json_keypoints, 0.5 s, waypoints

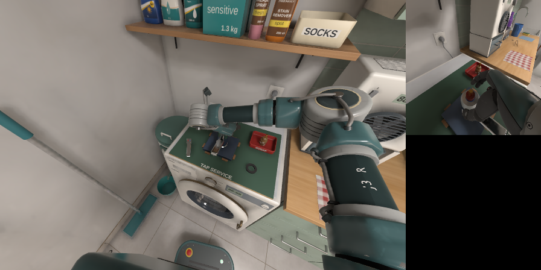R 594 5 156, 54 7 -84, 13 -99 0, 63, tips 15 8 124, 24 86 125, 6 86 125, -10 40 66, -22 39 59. Base. Head 12 48. Camera 132 14 603, 65 13 -75, 20 -98 0
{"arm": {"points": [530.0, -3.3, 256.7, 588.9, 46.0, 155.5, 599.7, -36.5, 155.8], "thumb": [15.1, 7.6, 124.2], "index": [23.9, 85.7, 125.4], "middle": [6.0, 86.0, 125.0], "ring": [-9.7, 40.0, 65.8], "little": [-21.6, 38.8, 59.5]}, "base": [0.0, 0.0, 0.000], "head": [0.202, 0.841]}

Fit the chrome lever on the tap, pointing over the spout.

{"arm": {"points": [509.6, 43.9, 314.9, 574.0, 87.5, 217.9, 584.4, 23.5, 217.8], "thumb": [15.7, 20.5, 124.0], "index": [23.4, 78.1, 125.4], "middle": [6.0, 79.4, 124.8], "ring": [-10.7, 40.2, 66.0], "little": [-20.5, 38.8, 59.5]}, "base": [-0.2, 0.0, 0.000]}
